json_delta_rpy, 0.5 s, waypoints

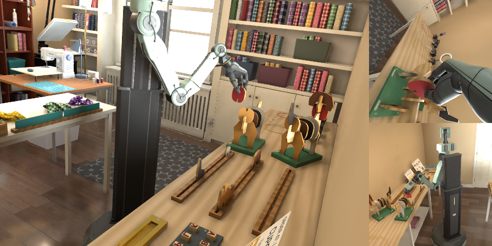R -52 563 321, 44 25 -87, -50 86 -1, 3, tips 19 43 149, 32 64 150, 9 66 150, -13 52 68. Base. Camera 1537 -10 632, -94 16 -31, 13 99 11

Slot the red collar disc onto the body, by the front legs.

{"arm": {"position": {"x": -40.7, "y": 111.5, "z": 21.2}, "rotation": {"roll": 0.5, "pitch": 0.7, "yaw": 15.5}, "grip": 0.00, "thumb": {"thumb_x": 5.0, "thumb_y": 26.0, "thumb_z": -10.0}, "index": {"index_x": -4.0, "index_y": -15.0, "index_z": -7.0}, "middle": {"middle_x": -1.3, "middle_y": -10.8, "middle_z": -5.6}, "ring": {"ring_x": 0.0, "ring_y": 0.1, "ring_z": 0.0}}, "base": {"forward": 0.1, "left": 0.0, "turn_left": 0.0}}
